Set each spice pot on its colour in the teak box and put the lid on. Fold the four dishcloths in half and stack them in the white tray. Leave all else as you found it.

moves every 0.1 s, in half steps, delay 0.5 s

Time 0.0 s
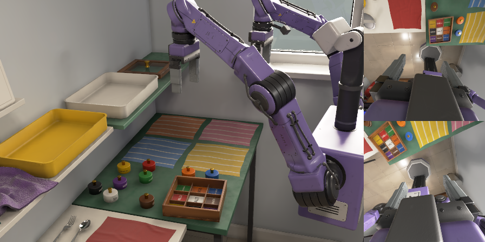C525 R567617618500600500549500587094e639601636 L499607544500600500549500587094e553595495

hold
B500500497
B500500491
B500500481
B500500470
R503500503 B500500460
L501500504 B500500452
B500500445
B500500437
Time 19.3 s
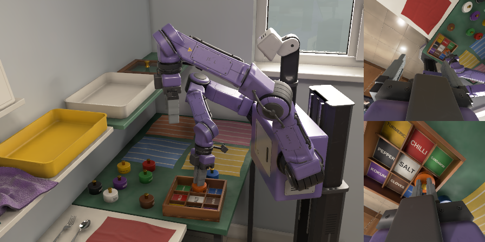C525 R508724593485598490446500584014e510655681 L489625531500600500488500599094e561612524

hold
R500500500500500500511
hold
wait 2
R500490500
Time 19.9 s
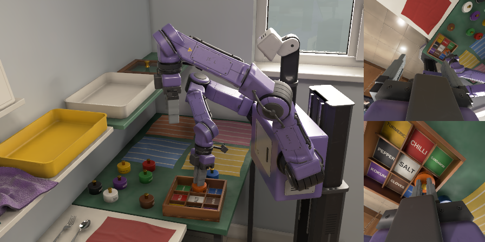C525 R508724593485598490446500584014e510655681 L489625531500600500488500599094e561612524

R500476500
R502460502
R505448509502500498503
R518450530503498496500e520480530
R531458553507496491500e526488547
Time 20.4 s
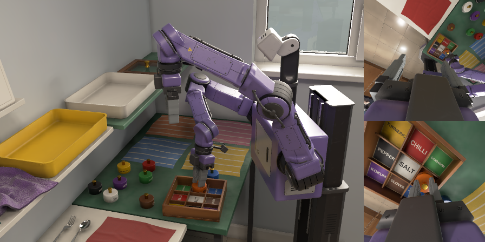C525 R508724593486598491446500584025e510655681 L489625531500600500488500599094e561612524

R543476573508492487500e530498561
R548490583510492487500e532506567
R548504583510492487500e532512565
R545514575510492487503e531514559
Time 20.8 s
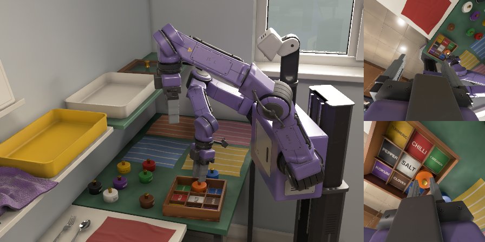C525 R508718594486599491445500584028e512651682 L489625531500600500488500599094e561612524

R538524564508494487500e526516547
R531532553507494489500e519522538
R520540536505496493500
R512544519
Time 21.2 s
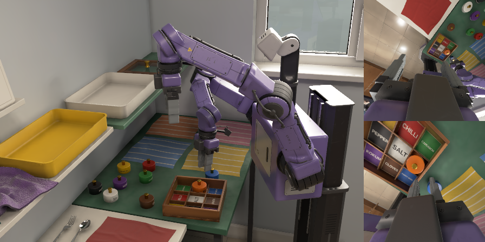C525 R514713604492599494443500582028e517650691 L489625531500600500488500599094e561612524

R505542507
R502536502
R500528500
R500520500
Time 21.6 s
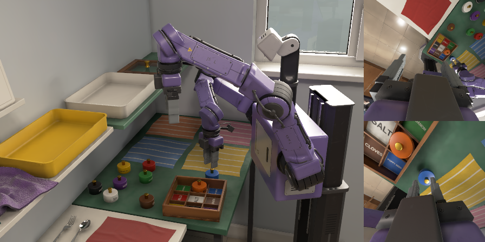C525 R521717616499600498440500580031e521653700 L489625531500600500488500599094e561612524

R500512500
R500506500
hold
hold
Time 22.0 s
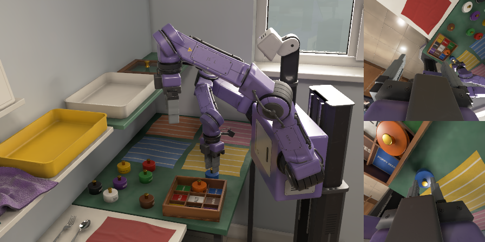C525 R522724618500600500439500579031e521656701 L489625531500600500488500599094e561612524

hold
R500500500500500500468
hold
hold
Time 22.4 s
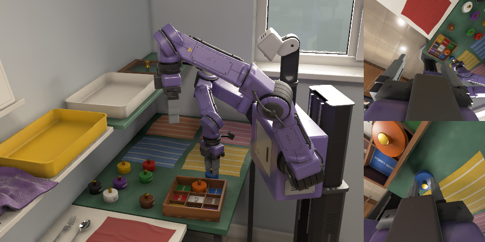C525 R522726618500600500439500579031e520658701 L489625531500600500488500599094e561612524

hold
hold
hold
R500490500
R500478500
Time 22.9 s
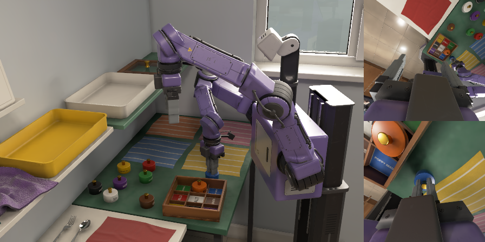C525 R522727618500600500439500579014e520658701 L489625531500600500488500599094e561612524

R500462500e508486501
R500450498e510480501
R501436492e509470495
R502428480e506460483
R505432459500496500500e493454459
R504446437500494500500e478456436
R507466423500492500500e468464419
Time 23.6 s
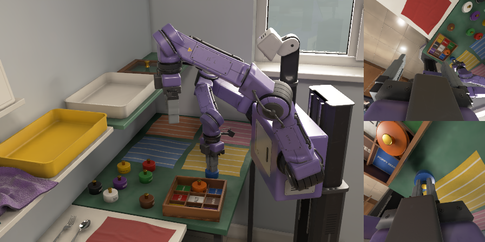C525 R522723618500600500439500579014e521656701 L489625531500600500488500599094e561612524

R506486417500492500500e465474414
R507496421500492500500e468484417
R505502427
R504506437498496500500
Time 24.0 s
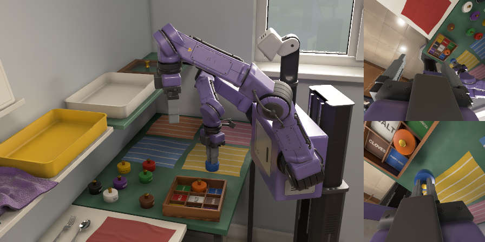C525 R523711614500600500438500578014e522650699 L489625531500600500488500599094e561612524

R503512445498496500500
R503518459498496500500
R503522473
R502522486
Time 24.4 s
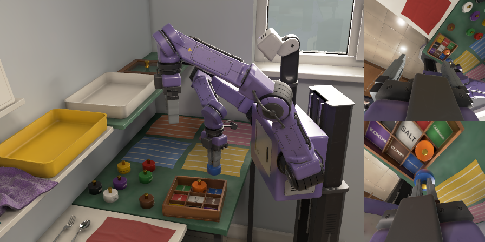C525 R524708602500600501435499576014e516645685 L489625531500600500488500599094e561612524

R501520494e491514491
hold
R500506500
hold
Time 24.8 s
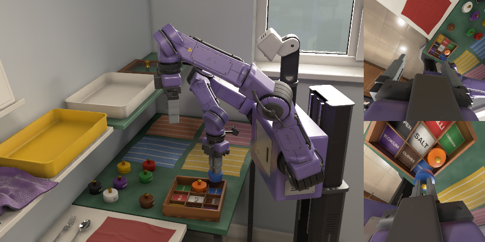C525 R524710592500600500433500574014e513644675 L489625531500600500488500599094e561612524

hold
hold
R500504500
R500510500
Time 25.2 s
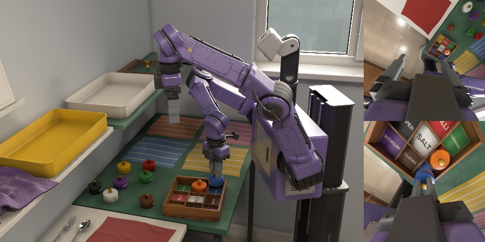C525 R525714590500600500433500574014e512646672 L489625531500600500488500599094e561612524

R500514500
R500514502
R500514500500498500500
R502514500
R502514500
R500514500
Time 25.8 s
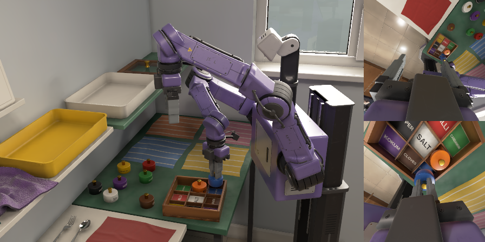C525 R524714590500600500433500574014e511646672 L489625531500600500488500599094e561612524

R500514502
R500514502
R500514500
R500512500
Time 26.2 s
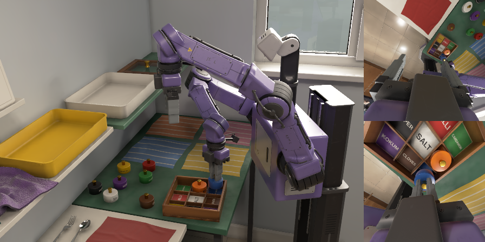C525 R524717590500600500432500573014e511647672 L489625531500600500488500599094e561612524

R500512500e494514499
R500514500
R500514500
R500514500
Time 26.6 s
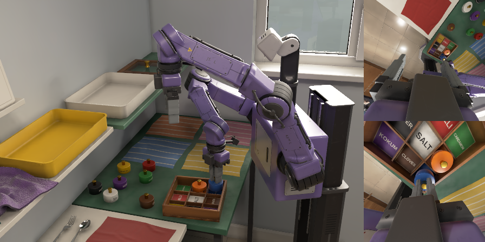C525 R525719591500600500432500573014e510648672 L489625531500600500488500599094e561612524

R502514500
R502514500
R500512502
R500510502
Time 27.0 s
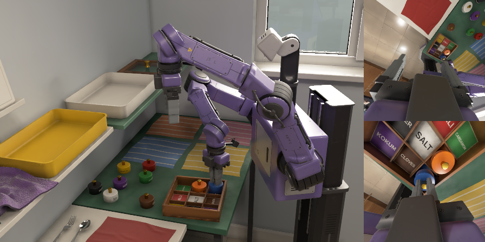C525 R524721591500600500432500573014e509650671 L489625531500600500488500599094e561612524

R500500500
hold
hold
hold
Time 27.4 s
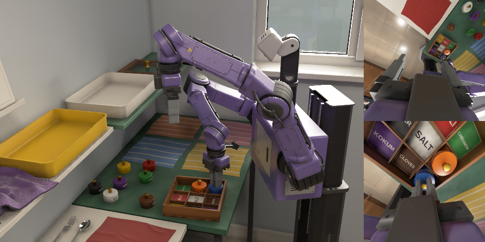C525 R525724591500600500432500573014e509651671 L489625531500600500488500599094e561612524

hold
hold
R500500500500500500511
hold
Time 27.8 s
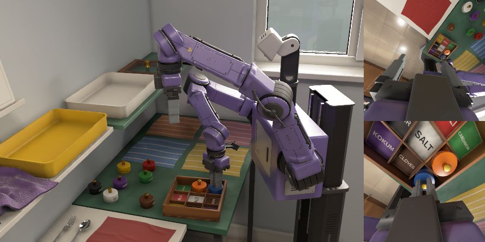C525 R525725591500600500432500573014e509651671 L489625531500600500488500599094e561612524

hold
hold
R500488502
R500476500
R498460500
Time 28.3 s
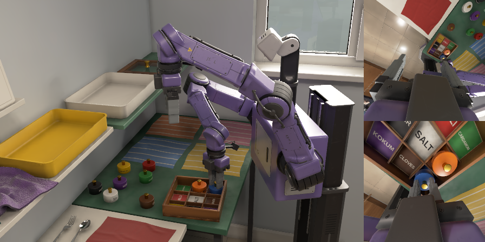C525 R525725590500600500432500573026e509651671 L489625531500600500488500599094e561612524

R492450499
R469448494498500502500e509484511
R442452487495502507503e505494509
R417470480491504509500e497510508
R400486476489504511500e493518505
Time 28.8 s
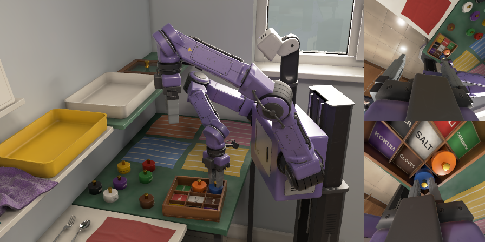C525 R525722591500600500432500573025e509650671 L489625531500600500488500599094e561612524

R390498475490504513500e488526501
R386502473490504513500e488528497
R386502473488504514500e487530493
R386504473488504514500e487530492
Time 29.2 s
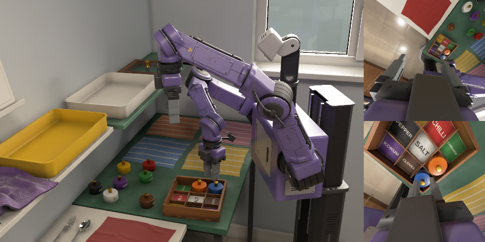C525 R519714589498600498432500574028e511647673 L489625531500600500488500599094e561612524

R386504473488504516500e486530488
R388504473488504516503e486530484
R392504475490504515500e488528481
R398504476490504513500e487530479
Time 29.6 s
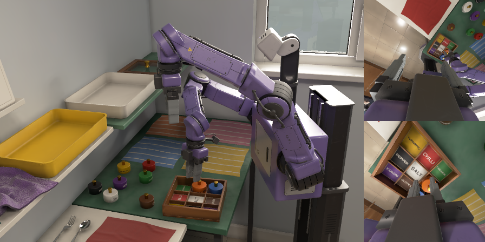C525 R501713585491599492434500575028e509651673 L489625531500600500488500599094e561612524

R407504477489504511500
R415508480491504511500
R425514483491504511500
R438522485
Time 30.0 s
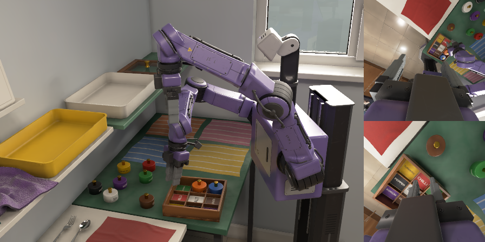C525 R481714581483598486436500577031e507656671 L489625531500600500488500599094e561612524

R456532489495502507500e492528487
R473540493e493530493
R489540495e496524498
R496536498e496522498
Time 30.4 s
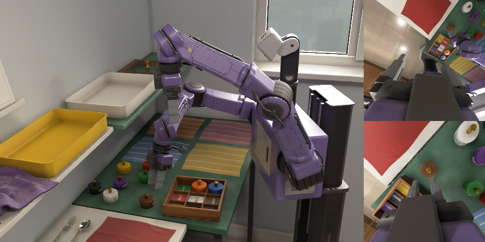C525 R467715577478596482438500578031e505660667 L489625531500600500488500599094e561612524

R500528498e498514500
R500520498
R500510500
hold
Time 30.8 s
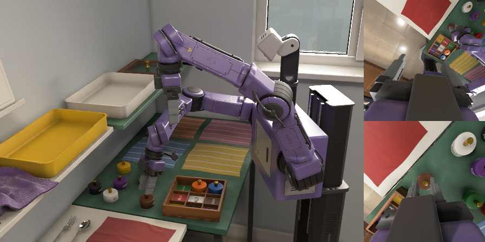C525 R458720575474594479439500579031e504664665 L489625531500600500488500599094e561612524

hold
R502500500
R502500500500500500468
hold
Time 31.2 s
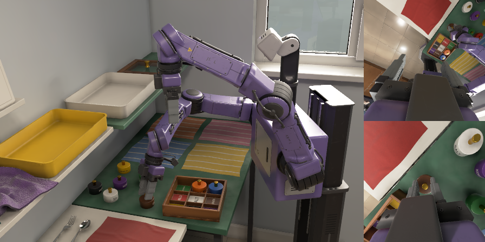C525 R458725575473594479439500579031e504667664 L489625531500600500488500599094e561612524

R500500500
hold
hold
hold
R500490500
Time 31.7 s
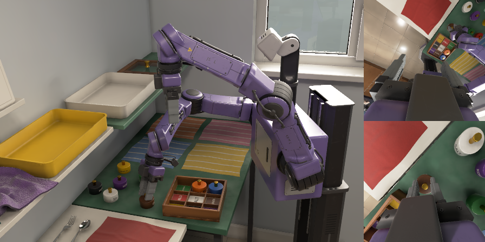C525 R458725575473594479439500579031e504667664 L489625531500600500488500599094e561612524

R500476500
R500458500
R504442500e504478502
R514428500500498502500
R530422498500496500500
R556434499500494500500
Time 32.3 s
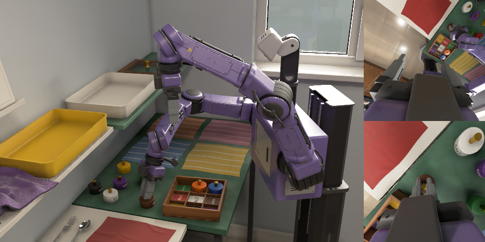C525 R458725575473594479439500579014e504667664 L489625531500600500488500599094e561612524

R580454498500492500500e513466523
R598476498500490500500e511476527
R609490499500488500500e509482525
R611498499500488500500e509482521
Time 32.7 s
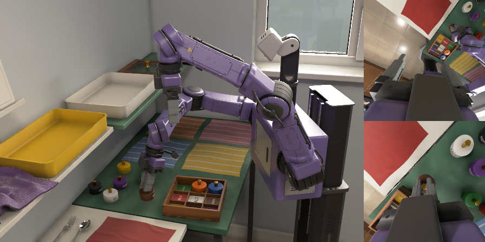C525 R459717575473594479439500579014e504663665 L489625531500600500488500599094e561612524

R613502498500488500500e510480515
R613502498502488498500e509480511
R613502498502488498500e509480505
R606500497500488498500e508480501
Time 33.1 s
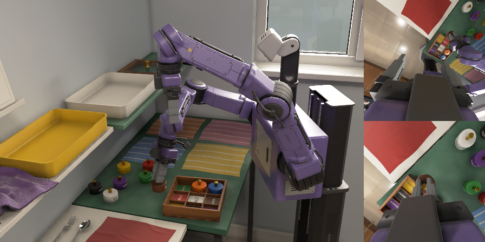C525 R473707575474594477435500576014e506657668 L489625531500600500488500599094e561613524

R602502498500488500500e508480497
R592500497500490500500e507480493
R584502498500490500500e505482491
R572504499500492498500e505484489
